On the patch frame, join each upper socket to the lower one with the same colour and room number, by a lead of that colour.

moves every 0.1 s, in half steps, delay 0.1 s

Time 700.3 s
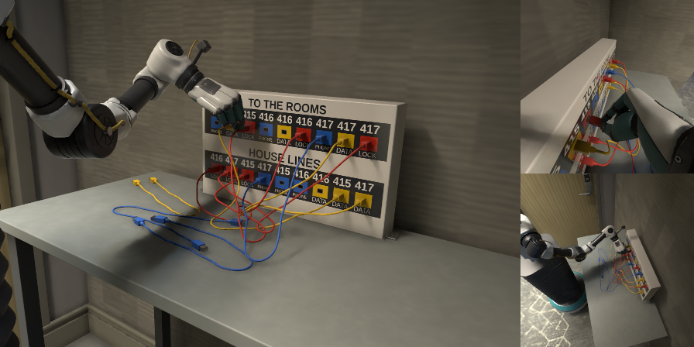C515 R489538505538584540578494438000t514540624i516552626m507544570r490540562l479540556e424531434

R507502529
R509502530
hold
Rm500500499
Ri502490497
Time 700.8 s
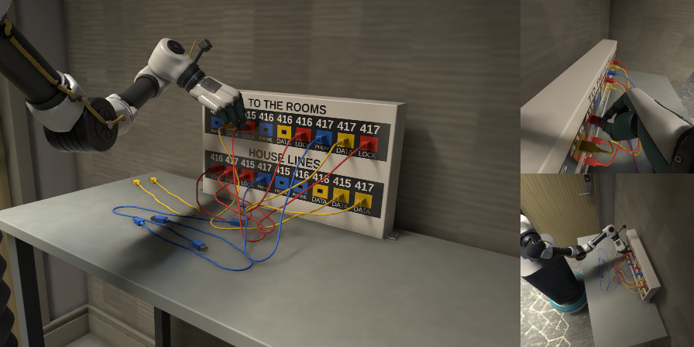C515 R489537507538584539578494437000t514542623i516555626m507544570r490540562l479540556e424529437

hold
Rt502503499
R504506514
R503506505
R503506500
R499504494500498500500
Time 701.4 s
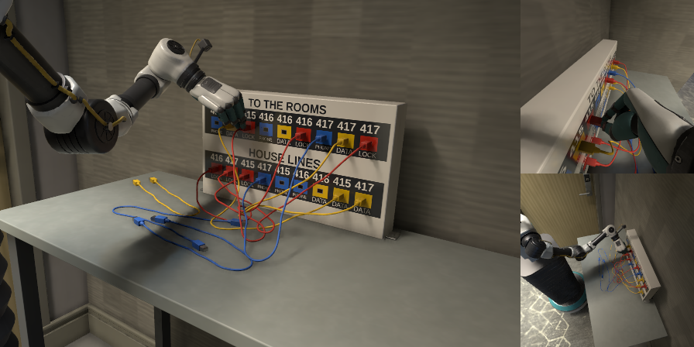C515 R489537507538583540578494438000t514542623i516553626m507544569r490540562l479540556e424530436

R497504495t501504499
R495504493
R494502495
hold
hold
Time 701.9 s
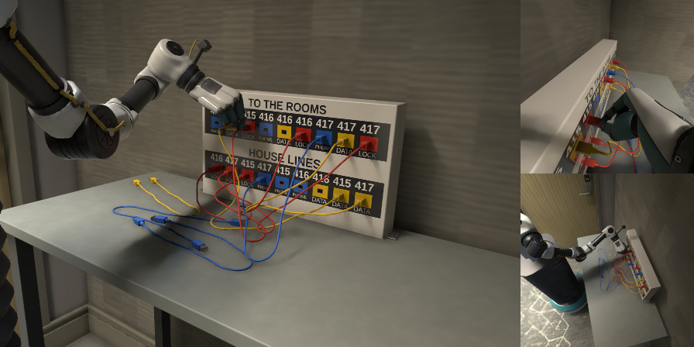C515 R489537506538583540578494438000t516540624i517551626m507544569r490540562l479540556e424532434

R494498498
R494494498t500502499i500498499m500500501
R493484496t499493500i498508500m500500503r500500502l500500502
R492478494t500487501i498517501m500500505
R492476494t499486501i498515500
R494484495r500500502l500500502
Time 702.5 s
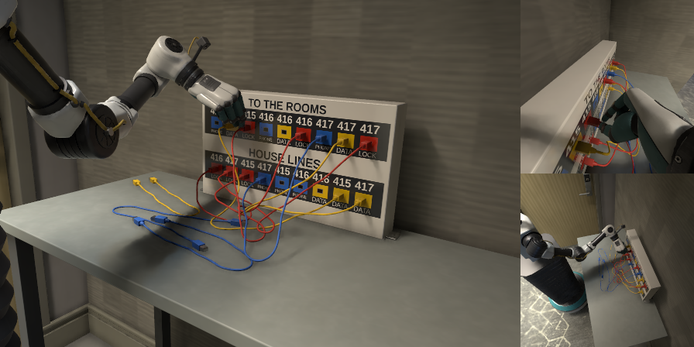C515 R488535505538584540578494438001t515535624i516558626m507543572r490540564l479539558e423532434

Rt500496500r500500502
hold
hold
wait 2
R485478483
R471460469497498500500
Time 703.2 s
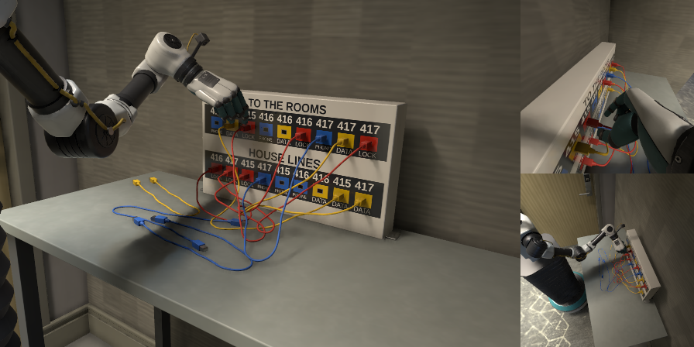C515 R488534505538584540578494438014t515526625i515567626m507544574r490540566l479539560e423531435

R453452456489492501500
R440460451479484504500
R430486450468478505500
R426518455462474505500
R431548467459472506500
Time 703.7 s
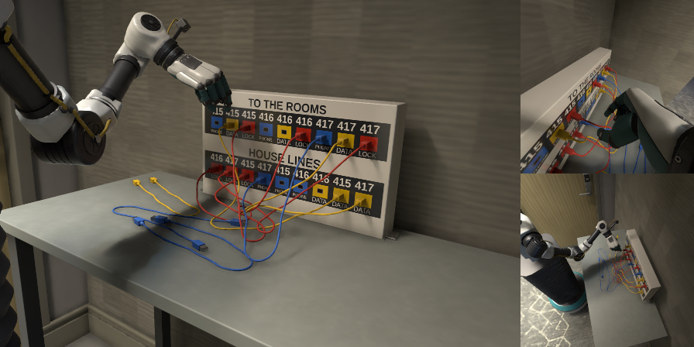C515 R476526494532589532584488447014t515526625i515567626m507544574r490540566l479539560e417535433

R442562479461470504500
R458564489463472504500
R468558495471476504500
R478544498479482504500
R483528499486488501500
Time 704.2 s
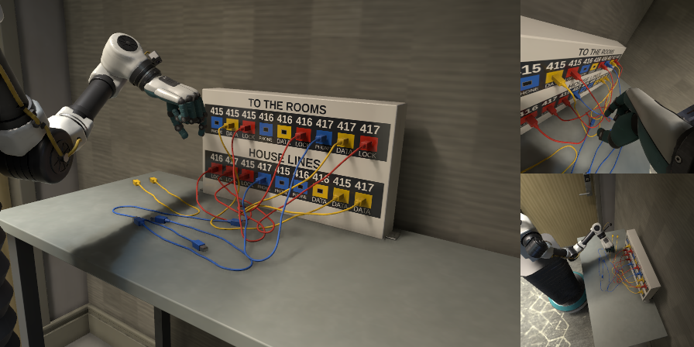C515 R463541489524597508595479475014t515526625i515567626m507544574r490540566l479539560e406540426

R490512500
hold
hold
R497496497
hold
B496500505
